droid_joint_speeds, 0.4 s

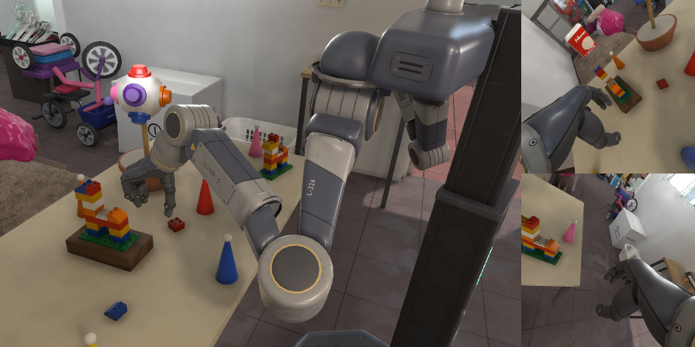R joints 86 29 -49 123 36 -101 -4, 375 -391 951, 0 0 -100, 98 -18 0, 50, tips 15 14 125, 24 79 125, 6 79 125, -10 40 66, -21 39 60. L joints 105 62 -83 122 56 -75 20, 378 388 952, 0 0 -100, -99 -17 0, 56, tips 15 -11 124, 24 -82 125, 7 -82 125, -10 -40 66, -21 -39 60. Torso joints 574. Base. Camera -206 799 1422, 53 -69 -49, -77 -63 5

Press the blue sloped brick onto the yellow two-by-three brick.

[0.00, 0.00, 0.00, -0.01, 0.00, 0.00, 0.00, 0.47, 0.000, 0.000, 0.000, 0.000, 0.000, 0.000, 0.000, 0.000, 0.000, 0.000, 0.000, 0.000, 0.000, 0.000, 0.000, -0.01, 0.00, -0.01, -0.09, 0.06, 0.06, -0.15, 0.42, 0.000, 0.000, 0.000, 0.000, 0.000, 0.000, 0.000, 0.000, 0.000, 0.000, 0.000, 0.000, 0.000, 0.000, 0.000, 0.000, 0.000, 0.000, 0.000]
